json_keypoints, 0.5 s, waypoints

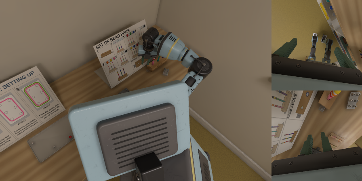R 127 -685 933, 0 -1 -100, -100 0 0, 25. L 339 136 1044, 0 0 -100, 0 -100 0, 110. Base. Camera 216 66 1741, -4 -55 -83, -100 -5 8
{"right": {"points": [126.4, -684.5, 1053.2, 149.4, -685.5, 933.3, 104.6, -685.4, 933.1]}, "left": {"points": [339.5, 135.6, 1164.4, 339.4, 70.5, 1044.4, 339.4, 200.5, 1044.4]}, "base": [0.0, 0.0, 0.000]}

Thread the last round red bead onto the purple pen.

{"right": {"points": [248.9, -539.5, 1023.4, 270.8, -534.3, 903.4, 227.4, -545.3, 903.3]}, "left": {"points": [339.6, 135.5, 1164.3, 339.5, 70.4, 1044.4, 339.5, 200.4, 1044.2]}}
